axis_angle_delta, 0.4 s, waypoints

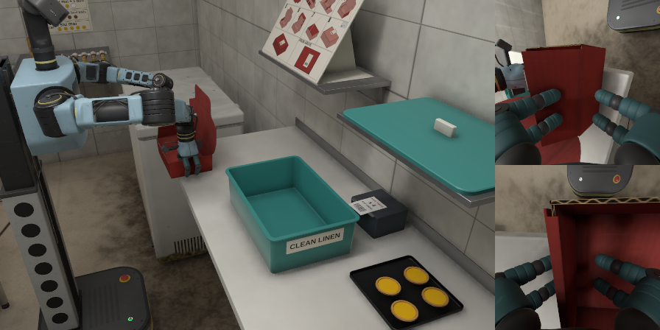R 442 -93 851, 0 -7 -100, -3 100 -7, 42, tips 19 -29 113, 19 29 113, -19 29 113, -19 -28 113. L 436 124 924, 2 -69 -72, -2 72 -69, 41, tips 19 29 113, 19 -28 113, -19 -28 112, -19 29 113. Base. Camera 209 -1389 1602, 29 83 -48, 94 -34 -1

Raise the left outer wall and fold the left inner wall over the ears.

right position: 0.0 0.0 -0.6; rotation: -0.98 0.20 -0.02 0.9; gripper: 4.5; thumb: 0.0 0.0 0.0; index: 0.0 0.7 0.2; middle: 0.0 0.5 0.2; ring: 0.0 0.0 0.0
left position: 0.2 -2.7 -2.9; rotation: 1.00 0.00 0.02 10.6; gripper: 4.1; thumb: 0.0 0.0 0.0; index: 0.0 0.0 0.0; middle: 0.0 -0.2 0.1; ring: 0.0 0.0 0.0
base: 0.0 0.0 0.0
